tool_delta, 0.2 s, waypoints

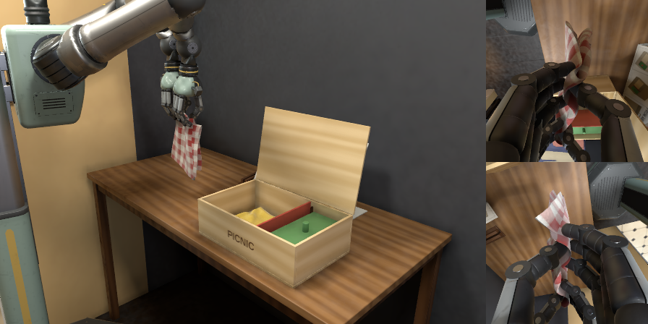R -179 292 1281, -7 100 6, -84 -2 -54, 0, tips 0 -8 144, 23 3 144, 0 10 148, -23 -2 145. L -229 293 1375, 4 100 -8, 84 1 54, 1, tips 0 11 144, 23 0 145, 0 -7 148, -23 1 146. Base. Camera 1437, 0 32 95, 100 0 0

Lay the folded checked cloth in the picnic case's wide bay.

R499500500500500500499t500512494i500500500m500489496r500497498 L502500499500500500499t500489495i500502499m500510496r500505498 B499456513
